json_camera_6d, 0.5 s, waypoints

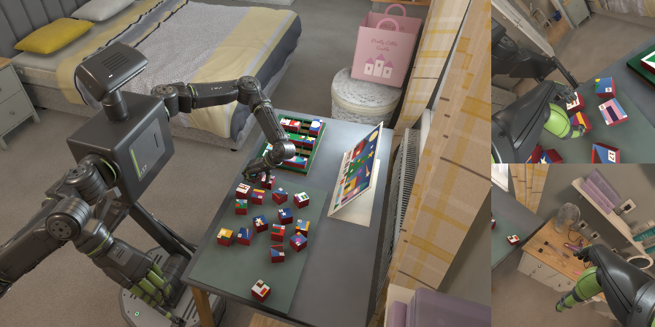R -224 261 810, 4 74 67, 93 22 -29, 96, tips 15 -12 123, 21 106 124, 4 106 125, -13 107 122, -28 104 102. L 50 64 1473, 4 72 69, 94 20 -27, 55, tips 15 -12 124, 24 -81 126, 6 -82 126, -10 -40 66, -22 -39 59. Base. Camera 1909, -4 -73 -68
{"right": {"position": [-0.224, 0.261, 0.810], "rotation": [0.362, -0.640, 0.677, 0.931, 0.217, -0.293], "gripper": 0.096, "thumb": [0.015, -0.012, 0.123], "index": [0.021, 0.106, 0.124], "middle": [0.004, 0.106, 0.125], "ring": [-0.013, 0.107, 0.122], "little": [-0.028, 0.104, 0.102]}, "left": {"position": [0.050, 0.064, 1.473], "rotation": [0.332, -0.660, 0.674, 0.942, 0.199, -0.270], "gripper": 0.055, "thumb": [0.015, -0.012, 0.124], "index": [0.024, -0.081, 0.126], "middle": [0.006, -0.082, 0.126], "ring": [-0.010, -0.040, 0.066], "little": [-0.022, -0.039, 0.059]}, "base": [0.000, 0.000, 0.000]}

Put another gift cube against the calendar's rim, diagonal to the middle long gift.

{"right": {"position": [-0.225, 0.262, 0.809], "rotation": [0.362, -0.641, 0.676, 0.931, 0.216, -0.294], "gripper": 0.096, "thumb": [0.015, -0.012, 0.123], "index": [0.021, 0.106, 0.124], "middle": [0.004, 0.106, 0.125], "ring": [-0.013, 0.107, 0.122], "little": [-0.028, 0.104, 0.102]}, "left": {"position": [0.006, 0.198, 1.340], "rotation": [0.300, -0.659, 0.690, 0.953, 0.175, -0.247], "gripper": 0.055, "thumb": [0.014, -0.012, 0.124], "index": [0.024, -0.082, 0.126], "middle": [0.006, -0.082, 0.126], "ring": [-0.010, -0.040, 0.066], "little": [-0.022, -0.039, 0.059]}, "base": [0.000, 0.000, 0.000]}
